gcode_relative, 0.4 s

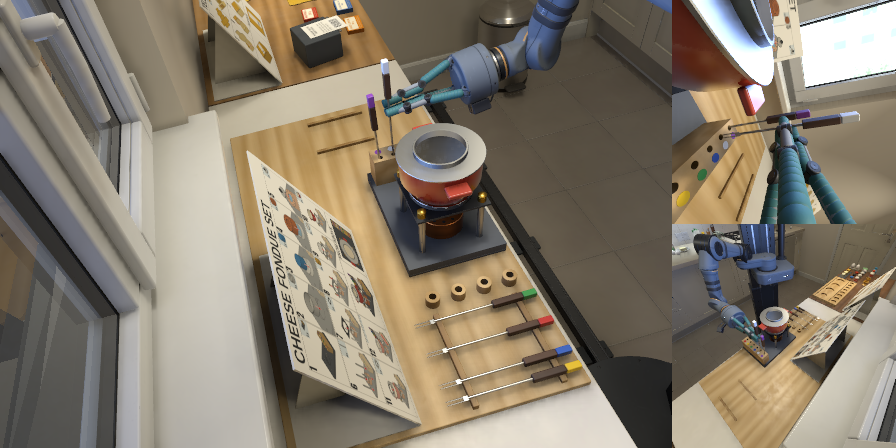R 610 -263 1013, 90 40 -16, -8 52 85, 7. Base. Camera 487 617 1662, 20 -65 -73, -98 -16 -13

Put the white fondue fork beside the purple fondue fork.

G91 G1 X0.1 Y0.0 Z-34.7 A0.0 B0.0 C0.0 S0.0
